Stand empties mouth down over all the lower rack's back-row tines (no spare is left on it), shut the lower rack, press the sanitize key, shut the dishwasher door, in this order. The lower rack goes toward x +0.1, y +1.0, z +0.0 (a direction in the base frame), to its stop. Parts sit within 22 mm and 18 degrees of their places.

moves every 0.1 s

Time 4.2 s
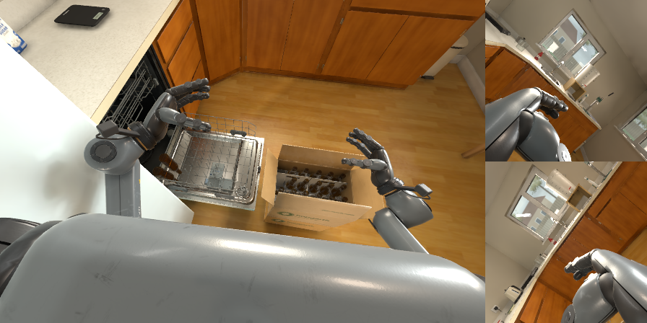C563 R583619324414497550550505586096t517487622i529606624m506607625r482607621e604590198 L479579328599506512511506401096t517513622i529394624m506393625r482393621e443614218 E507563

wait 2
Lr501511502
Lr504542495
Lr505563468
Lr504552450
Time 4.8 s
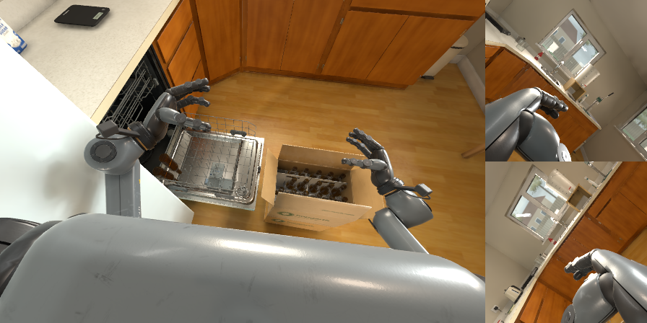C563 R583619324414497550550505586096t517487622i529606624m506607625r482607621e604590198 L479579328599506512511506401096t517513622i529394624m506393625r486436614e443614218 E507563

Lr501524456
Lr500505478
Lr500501493
Lr500500495
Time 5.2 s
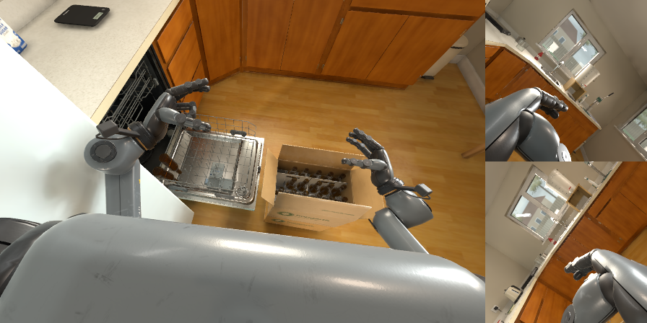C563 R583619324414497550550505586096t517487622i529606624m506607625r482607621e604590198 L479579328599506512511506401096t517513622i529394624m506393625r487461571e443614218 E507563

Lr500499496
Rr501490501
Rr504458495
Rr505437468
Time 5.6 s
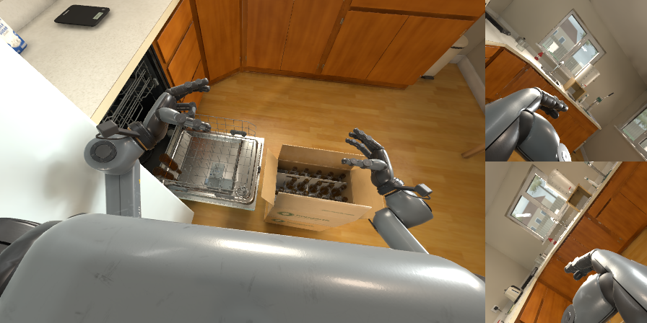C563 R583619324414497550550505586096t517487622i529606624m506607625r483591622e604590198 L479579328599506512511506401096t517513622i529394624m506393625r487460567e443614218 E507563

Rr504448448
Rr501476454
Rr500496476
Rr500500492
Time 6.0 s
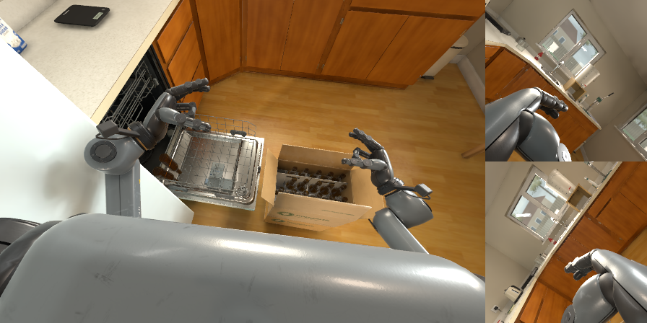C563 R583619324414497550550505586096t517487622i529606624m506607625r487540570e604590198 L479579328599506512511506401096t517513622i529394624m506393625r487460567e443614218 E507563

hold
B505500499
B518500497
B534500495
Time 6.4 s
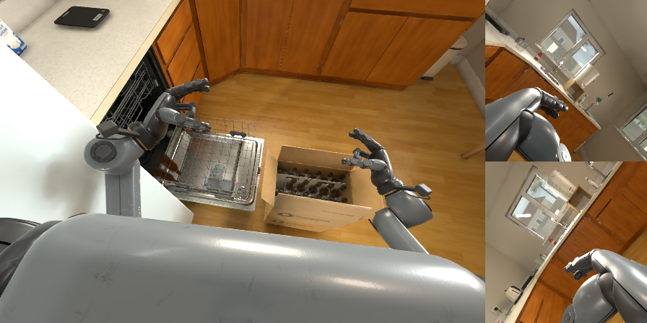C562 R583618325414497550550505586096t517487622i529606624m506607625r487540567e604590200 L479579329599506512512507401096t517513622i529394624m506393625r487460567e443614220 E507563

B544500494
B545500494
B537500494
B522500496
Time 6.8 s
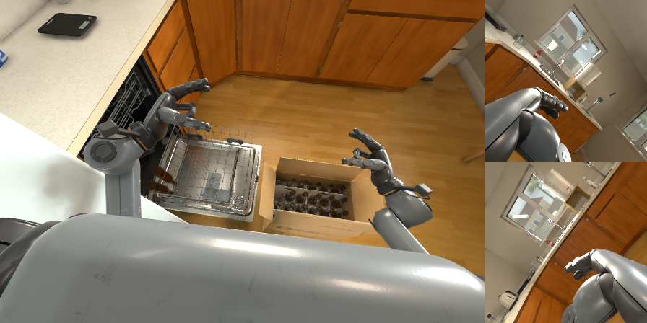C563 R583619324414498550550506586096t517487622i529606623m506607625r487540567e604589195 L479579328599506512511506401096t517513622i529394623m506393625r487460567e443614215 E507563

hold
hold
hold
hold
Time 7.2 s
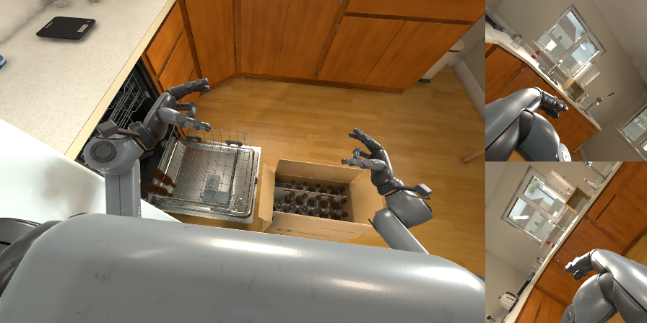C563 R583618325413497550550505587096t517487622i529606623m506607625r487540567e604590199 L479579328599506512511507401096t517513622i529394623m506393625r487460567e443614219 E507563

hold
hold
hold
hold
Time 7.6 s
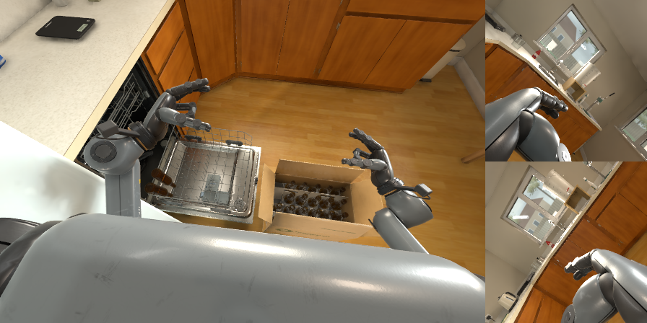C563 R583619324414497550550505586096t517487622i529606623m506607625r487540567e604590198 L479579328599506512511506401096t517513622i529394623m506393625r487460567e443614218 E507563

hold
hold
B500500496
B499500486
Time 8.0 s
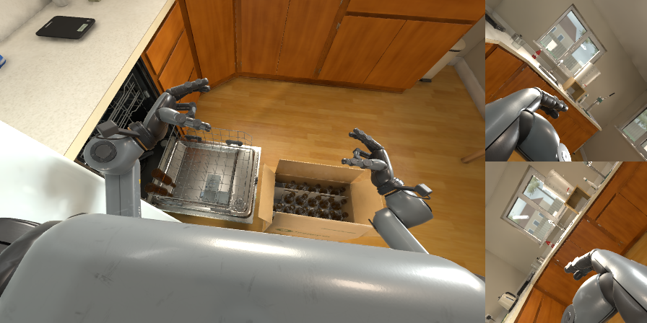C563 R583619324414497550550505586096t517487622i529606623m506607625r487540567e604590197 L479579328599506512511506401096t517513622i529394623m506393625r487460567e443614218 E507563

B499500470
R501500499 B498500454
L502500500 B498500442
R501500499 B497500433
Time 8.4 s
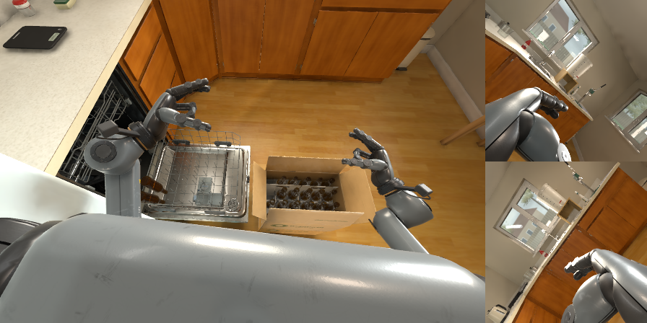C563 R583619324414497550550505586096t517487622i529606623m506607625r487540567e604589197 L479579328599506512511506401096t517513622i529394623m506393625r487460567e443614218 E507563

R501500499 B497500429
B496500427
B497500430
B497500435
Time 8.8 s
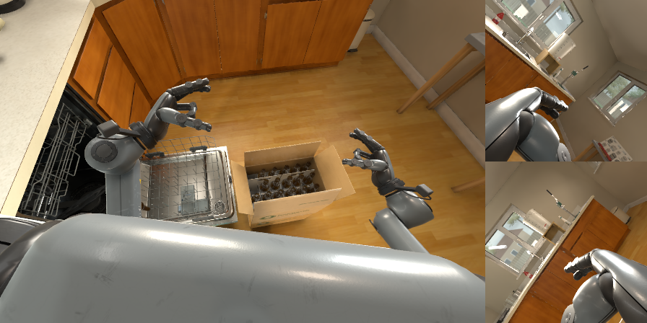C563 R584619324414497550550505586096t517487622i529606623m506607625r487540567e604589198 L479579328599506512511506401096t517513622i529394623m506393625r487460567e443614218 E507563

B498500444
B498500456
B499500471
R498499500 L499500500 B499500487
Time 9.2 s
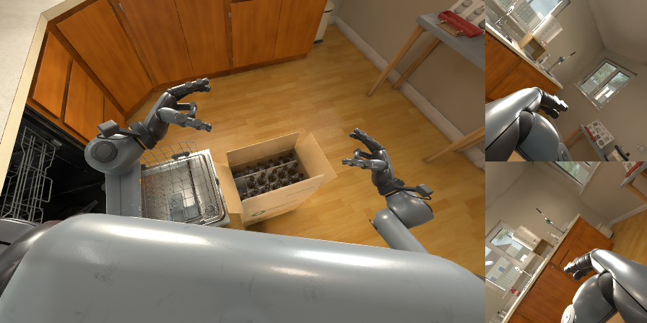C563 R584619324414497550550505586096t517487622i529606623m506607625r487540567e604589198 L479579328599506512511506401096t517513622i529394623m506393625r487460567e443614218 E507563

R498499501 L498500500
hold
hold
hold
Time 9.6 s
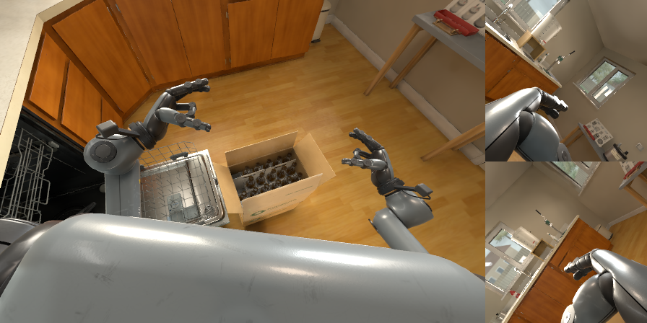C563 R583618324414497550550505586096t517487622i529606623m506607625r487540567e604589197 L479579328599506512511506401096t517513622i529394623m506393625r487460567e443614218 E507563

hold
E501499
E512486
E533460
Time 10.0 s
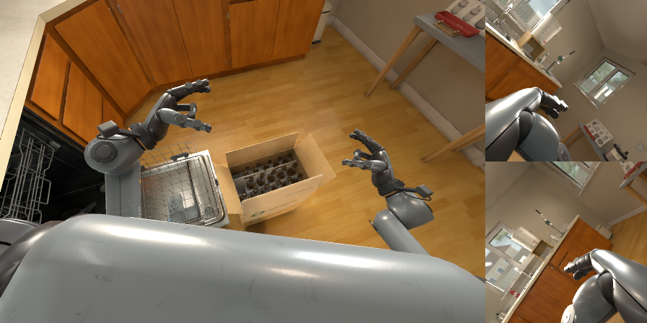C562 R584619323414497551551505586096t517487622i529606623m506607625r487540567e603590196 L480579328599506511510506401096t517513622i529394623m506393625r487460567e443614218 E507562

E555433
E565421
E556433
hold
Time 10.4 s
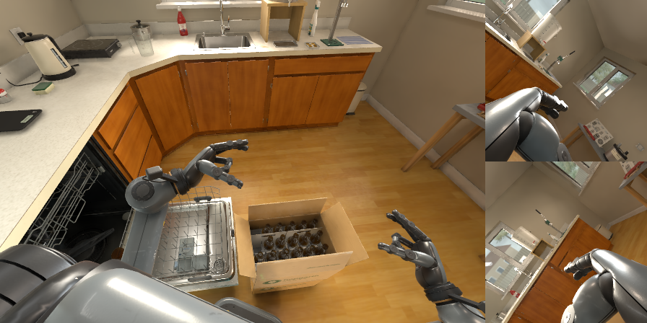C546 R603624297428497570570505572096t517487622i529606623m506607625r487540567e592595169 L502584326599506487487506401096t517513622i529394623m506393625r487460567e440619228 E521546

hold
hold
hold
hold
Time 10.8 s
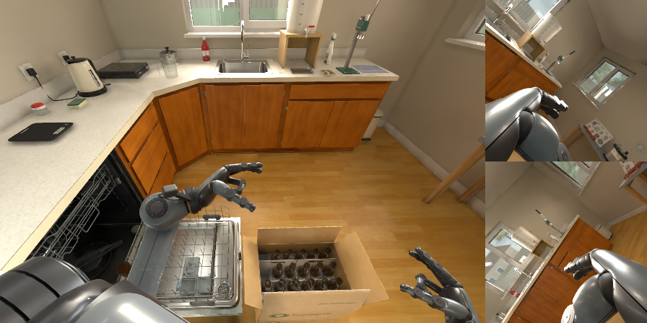C542 R606625290432497574574505568096t517487622i529606623m506607625r487540567e588596163 L508586325598506482481506402096t517513622i529394623m506393625r487460567e440621230 E524542

hold
hold
R500502500 L500502500
R500507500e500507500 L500507500e500507500
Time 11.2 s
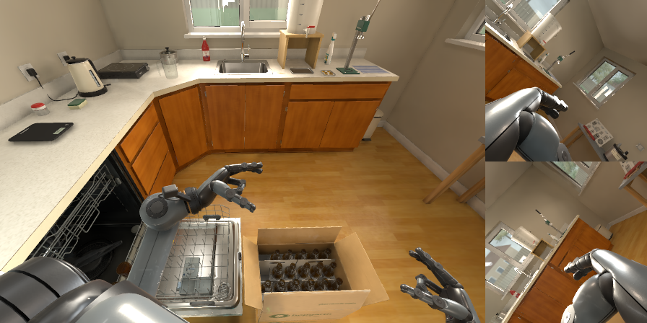C542 R606626290432497574574505568096t517487622i529606623m506607625r487540567e588596163 L508586325598506482481506402096t517513622i529394623m506393625r487460567e440621230 E524542

R500515500e500516500 L500515500e500516500
R500522500e500522500 L500522500e500521499
R500526500e500523502 L500527500e501521498
R500525500e500523501 L500525500e500521498
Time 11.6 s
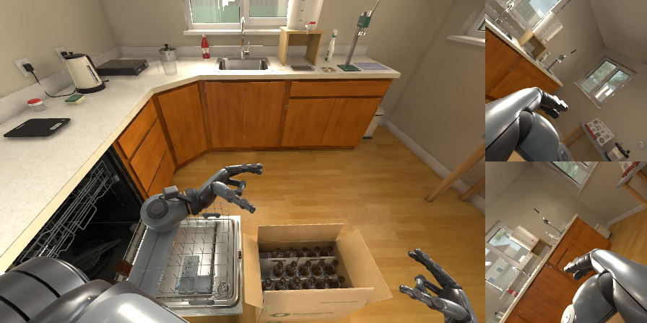C542 R606627290432497574574505568096t517487622i529606623m506607625r487540567e588597163 L508587325598506482481506402096t517513622i529394623m506393625r487460567e441620229 E524542

R500522500e500522501 L500522500e500521500
R500520500e500521500 L500520500e500521501
R500519500e500520500 L500519500e500521501
R500515500e501518498 L500515500e499521503
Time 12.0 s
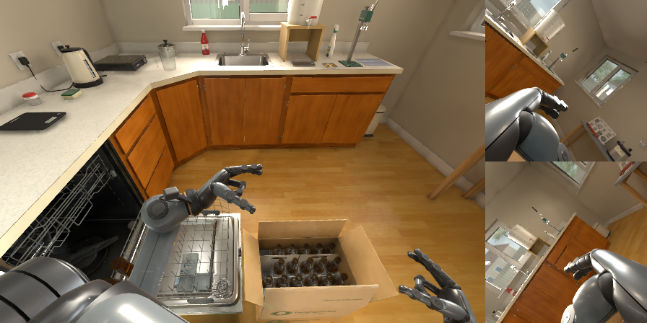C542 R606627290432497574574505568096t517487622i529606623m506607625r487540567e588597163 L508587325598506482481506402096t517513622i529394623m506393625r487460567e441620229 E524542

Re501511498 Le499515503
R500501500
L499500500
hold
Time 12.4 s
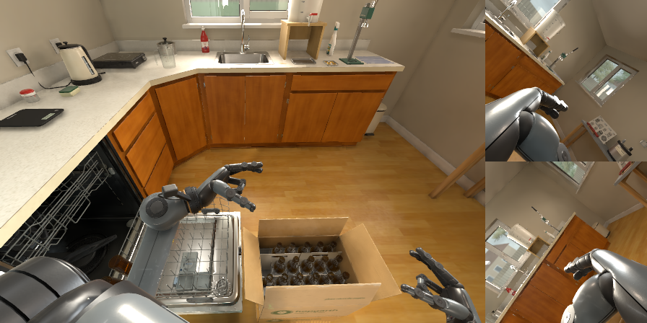C542 R606625290432497574574505568096t517487622i529606623m506607625r487540567e588596163 L508585325598506482481506402096t517513622i529394623m506393625r487460567e440621230 E524542

hold
R506500504498501497500t500502501i500498501m500498500 L500493502497502494500t500498501i500502501m500502500e494501506
R514500508495503493500t500507502i499493501m500492500 L500484505493504487500t500495501i500504501m500505500e488502513
R524499513492504487500t500511502i499489501m500488500 L499473510489506479500e482503521
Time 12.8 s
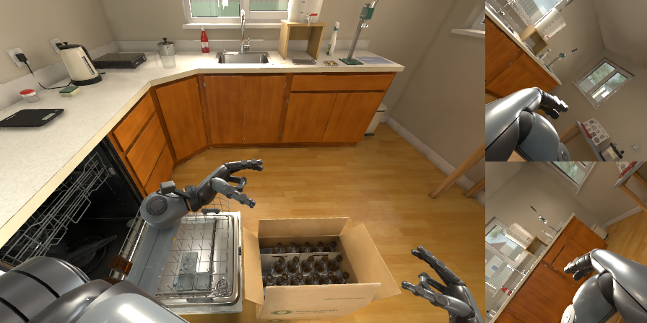C542 R609625292434503575575504566096t517489623i529603624m506604625r487540567e589596164 L507582326598496479479504402096t517511623i529396624m506395625r487460567e438621233 E524542

R531497517489505482500t500510501i499488500m500488500 L498463513485508472500t500496501i499505500m500505500e479503526
R535494519487506479500t500512500i499489500m500488500 L494459517482509468500t500495501i499505500m500505500e481502529
R534492519487506479500t500510500i499488500m500488500 L488458521480510467500t500496501i500501500m500501500e490502528
R533488518487505478500t500510500i499488500m500488500 L483458525479511467500t500489501i500503501m500504500r500500499e502504527
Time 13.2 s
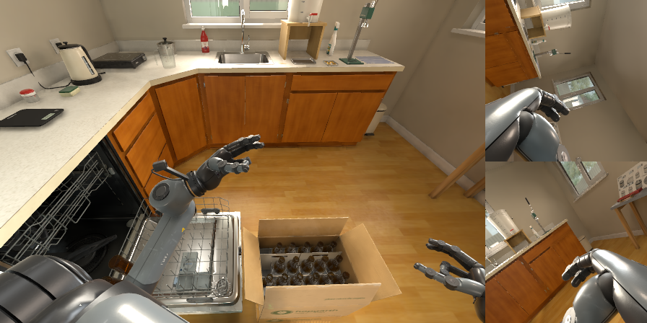C542 R624624299445534576579493560068t517504624i527587625m506588625r487540567e599591168 L504563333582449473465492407087t517505624i528402625m506401625r487460567e430622245 E524542

R530487516486503478500t500512500i499488500m500488500 L479459528479511468500t500499500i500501500m500502500r500499500e515506524
R527484515486502478500t500510500i500495500m500495500 L474461532478511468500t500495501i500505501m500504500r500500499e524508522
R524482514486501479500t500508500i500496500m500495500 L471462533478512469500t500504499i500500499m500501500r500500501e527507522
R519479513486499479500t500504499i500496499m500496499r500500499 L468464534479513469500i500499500e523504524
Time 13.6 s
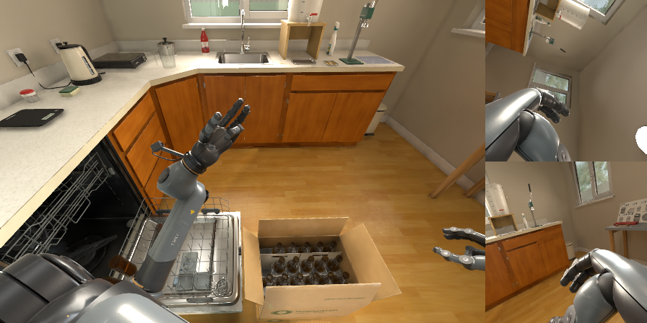C542 R636619306463564568577479561046t517516624i526577625m506578625r487540567e612575175 L492545346545412485444485419079t517500624i528405625m506404625r487460566e438625256 E524542

R514479512486497480500t500499500i500498500m500498500r500501500 L467467535479514470500m500499500e517502525
R510478510485495480500t500503500i500498500m500498500 L465470536479515470500e513500526
R505478509485493481500t501514498i500494499m500494499r500500498 L464472536479516471500e511498527
R500479507486491482500t500503500i500499500m500498500r500499500 L466475534481516472500e509497526
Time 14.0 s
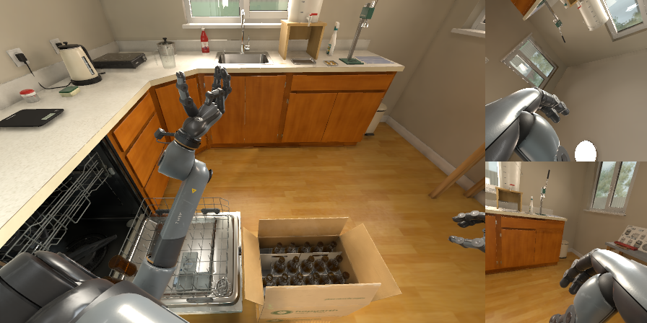C542 R641610310481585550565473571037t517521624i526573624m506574624r487541566e621548185 L476531362503400508422493438084t517504623i528403625m506403625r487460567e443625268 E524542

R499478505487491484500t500497500i500502500m500502500 L467476532482516472500e507496525
R496479503487489485500t499493501r500500501 L467478531481518472500e506494526
R490481502487486485500 L467479530481519472500
R484484502487483487500 L469480528482520471500
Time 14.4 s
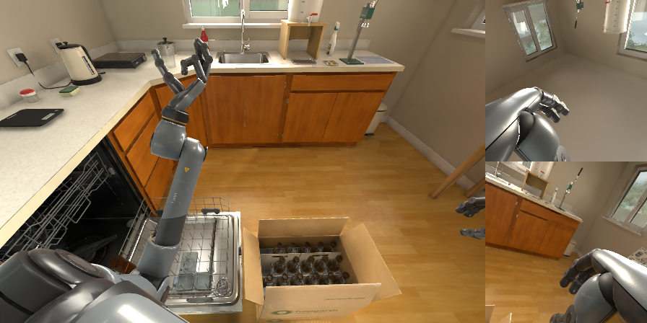C542 R640602311495595531545474585040t517519624i526575624m506576624r487540566e621534191 L461522377470413538410514459084t517504623i528403625m506403625r487460567e446622279 E524542

R482485503487482488500 L471481527482521471500
R479486503488480489500 L473483524483522471500
R477487503490479490500 L476485521484522472500
R475489504492477492500 L479486517484523472500
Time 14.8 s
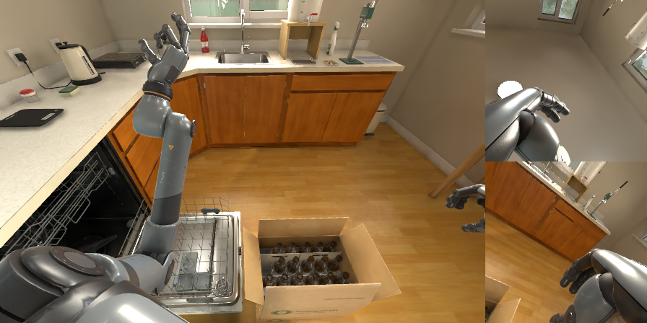C542 R632596311505599514516485598041t517518624i526575624m506576624r487540566e621533193 L449516389456442569413545482084t517504623i528403625m506403625r487460567e446618290 E524542

R474491505492476493500 L481486515484523472500
R473492507493476494500 L484487512485524472500e506487523
R472493508495476495500 L487489509485524473500e507486522
R470494509497475496500e507516516 L490490505485525473500
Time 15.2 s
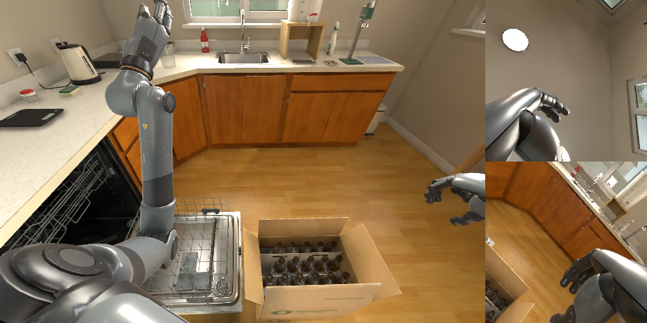C542 R620593314511599508479495598041t517518624i526575624m506576624r487540566e624537198 L442512396468477592434575496084t517504623i528403625m506403625r487460567e448612300 E524542

R469495510497475497500 L492490502485525473500
R468497511498475498500 L495490499485526474500
R467497512499475499500 L497492497485526475500
R464498513499475500500 L498493495485526475500
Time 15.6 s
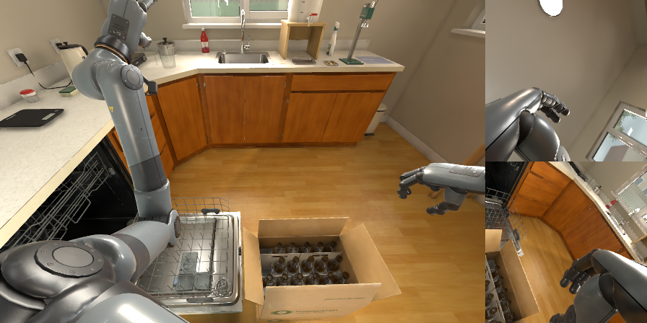C542 R606591319511599509445499583041t517518624i526575624m506576624r487540566e626545207 L441509396503505600467594496084t517504623i528403625m506403625r487460567e449606308 E524542

R463498514499475501500 L500494492484527476500e503485516
R461500515499474501500 L502496489484528477500
R459501516499475501500 L502497488484528478500
R457502516498475502500e495514542 L502498486484529478500
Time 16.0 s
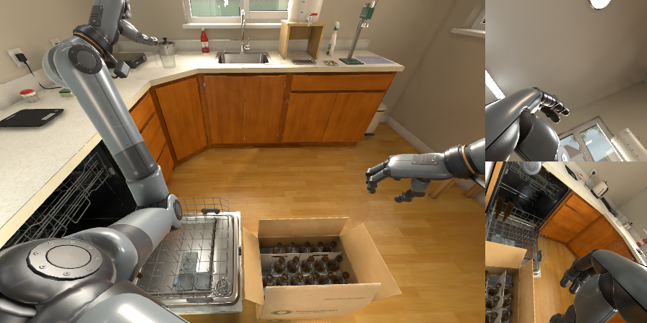C542 R589591325506599511418499557041t517518624i526575624m506576624r487540566e627554223 L443508392547518586497598481084t517504623i528403625m506403625r487460567e449599314 E524542

R455503515498475502500 L502500484484529479500
R454505515497476501500 L501501483484529480500
R454507514496477500500 L501502483483530481500e502491507
R464507511497482500500 L500504483484531482500e503491506
